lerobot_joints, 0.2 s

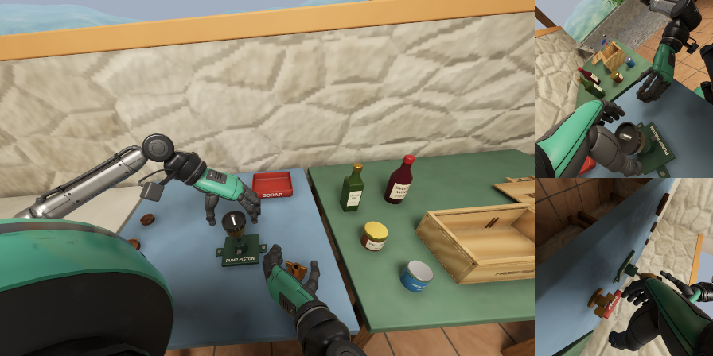R joints 71 20 -106 127 -14 -59 -4, 347 155 886, 92 22 -32, -28 95 -15, 64, tips 15 8 124, 21 87 125, 4 87 125, -13 87 122, -28 87 109. L joints -44 63 59 134 101 -73 -33, 331 315 956, 0 0 -100, -60 80 0, 86, tips 15 4 124, 21 -98 125, 4 -97 125, -12 -98 122, -27 -94 107. Torso joints 236. Base. Camera 134 51 1303, 64 49 -59, 56 -83 -8
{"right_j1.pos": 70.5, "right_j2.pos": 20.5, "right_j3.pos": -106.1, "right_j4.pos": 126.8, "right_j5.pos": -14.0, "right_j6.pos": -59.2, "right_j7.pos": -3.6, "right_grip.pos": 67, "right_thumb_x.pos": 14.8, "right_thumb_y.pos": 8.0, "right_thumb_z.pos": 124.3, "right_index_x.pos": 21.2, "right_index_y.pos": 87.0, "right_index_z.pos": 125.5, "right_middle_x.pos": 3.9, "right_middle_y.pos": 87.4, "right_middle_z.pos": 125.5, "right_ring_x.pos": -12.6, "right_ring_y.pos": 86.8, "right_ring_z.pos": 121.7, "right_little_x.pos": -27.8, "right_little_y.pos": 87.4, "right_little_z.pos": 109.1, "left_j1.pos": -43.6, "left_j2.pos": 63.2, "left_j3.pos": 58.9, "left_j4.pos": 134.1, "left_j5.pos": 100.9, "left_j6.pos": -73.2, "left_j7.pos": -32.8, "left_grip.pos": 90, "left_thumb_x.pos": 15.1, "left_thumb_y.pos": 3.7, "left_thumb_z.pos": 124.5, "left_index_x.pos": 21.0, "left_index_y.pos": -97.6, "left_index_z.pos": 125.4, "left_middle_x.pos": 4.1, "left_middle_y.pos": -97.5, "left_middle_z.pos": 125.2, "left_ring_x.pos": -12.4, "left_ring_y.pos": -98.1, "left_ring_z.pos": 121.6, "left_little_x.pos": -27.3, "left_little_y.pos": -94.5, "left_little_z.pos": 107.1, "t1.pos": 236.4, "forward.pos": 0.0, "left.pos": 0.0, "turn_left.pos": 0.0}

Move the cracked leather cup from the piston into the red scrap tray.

{"right_j1.pos": 63.3, "right_j2.pos": 16.1, "right_j3.pos": -99.5, "right_j4.pos": 125.8, "right_j5.pos": -12.8, "right_j6.pos": -70.3, "right_j7.pos": 3.5, "right_grip.pos": 59, "right_thumb_x.pos": 15.8, "right_thumb_y.pos": 16.0, "right_thumb_z.pos": 124.3, "right_index_x.pos": 21.2, "right_index_y.pos": 82.0, "right_index_z.pos": 125.5, "right_middle_x.pos": 3.9, "right_middle_y.pos": 84.3, "right_middle_z.pos": 125.5, "right_ring_x.pos": -12.6, "right_ring_y.pos": 86.2, "right_ring_z.pos": 121.7, "right_little_x.pos": -27.9, "right_little_y.pos": 88.6, "right_little_z.pos": 109.7, "left_j1.pos": -43.5, "left_j2.pos": 63.2, "left_j3.pos": 58.9, "left_j4.pos": 134.1, "left_j5.pos": 100.9, "left_j6.pos": -73.3, "left_j7.pos": -32.8, "left_grip.pos": 90, "left_thumb_x.pos": 15.2, "left_thumb_y.pos": 3.9, "left_thumb_z.pos": 124.4, "left_index_x.pos": 20.9, "left_index_y.pos": -97.4, "left_index_z.pos": 124.9, "left_middle_x.pos": 4.1, "left_middle_y.pos": -97.6, "left_middle_z.pos": 125.2, "left_ring_x.pos": -12.5, "left_ring_y.pos": -97.7, "left_ring_z.pos": 121.6, "left_little_x.pos": -28.1, "left_little_y.pos": -97.8, "left_little_z.pos": 105.3, "t1.pos": 236.3, "forward.pos": -0.1, "left.pos": -0.1, "turn_left.pos": 0.0}
